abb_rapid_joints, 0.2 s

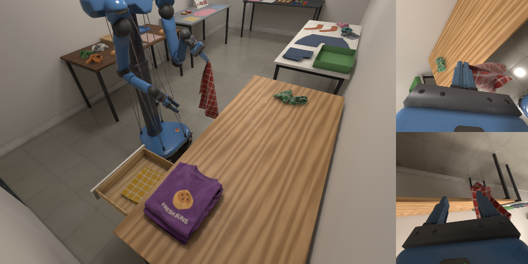R joints 4 -28 113 35 -52 -53, 384 -138 868, 58 41 -71, -58 81 -1, 65. L joints -27 11 138 -21 -100 129, 523 80 1199, 79 0 -62, -56 -43 -71, 2. Torso joints 767. Base. Camera 1247 -1082 1798, -42 59 -68, 83 55 -4
T_ROB_R: MoveAbsJ [4.2,-27.9,112.5,34.5,-52.4,-53.4], vmax, fine, tool0;
T_ROB_R: g_MoveTo 65.2;
T_ROB_L: MoveAbsJ [-26.9,11.2,138.2,-21.3,-100.1,128.8], vmax, fine, tool0;
T_ROB_L: g_MoveTo 2.4;
Set_torso [766.8];
Set_base [0.0,0.0,0.0];

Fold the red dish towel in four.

T_ROB_L: g_MoveTo 0.5;
Set_base [0.1,0.1,0.0];
